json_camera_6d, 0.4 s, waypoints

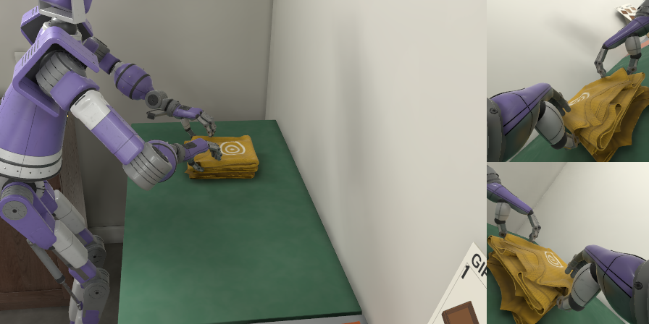R -119 -1 1823, 42 54 73, 66 -73 16, 47, tips 15 16 124, 21 78 125, 4 78 125, -13 78 122. L -145 -93 1988, 50 84 24, -78 32 53, 47, tips 14 -15 124, 21 -78 125, 4 -78 125, -12 -78 122. Base. Camera 985, 4 -87 -50
{"right": {"position": [-0.119, -0.001, 1.823], "rotation": [-0.619, -0.415, 0.667, 0.665, -0.729, 0.163], "gripper": 0.047, "thumb": [0.015, 0.016, 0.124], "index": [0.021, 0.078, 0.125], "middle": [0.004, 0.078, 0.125], "ring": [-0.013, 0.078, 0.122]}, "left": {"position": [-0.145, -0.093, 1.988], "rotation": [-0.372, 0.450, -0.812, -0.784, 0.316, 0.534], "gripper": 0.047, "thumb": [0.014, -0.015, 0.124], "index": [0.021, -0.078, 0.125], "middle": [0.004, -0.078, 0.125], "ring": [-0.012, -0.078, 0.122]}, "base": [0.000, 0.000, 0.000]}

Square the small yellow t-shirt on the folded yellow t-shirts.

{"right": {"position": [-0.121, -0.003, 1.820], "rotation": [-0.619, -0.415, 0.667, 0.665, -0.729, 0.163], "gripper": 0.035, "thumb": [0.015, 0.023, 0.124], "index": [0.021, 0.072, 0.125], "middle": [0.004, 0.072, 0.125], "ring": [-0.013, 0.071, 0.122]}, "left": {"position": [-0.149, -0.097, 1.986], "rotation": [-0.370, 0.451, -0.813, -0.783, 0.319, 0.533], "gripper": 0.028, "thumb": [0.016, -0.029, 0.122], "index": [0.021, -0.070, 0.124], "middle": [0.004, -0.073, 0.124], "ring": [-0.012, -0.071, 0.122]}, "base": [0.000, 0.000, 0.000]}
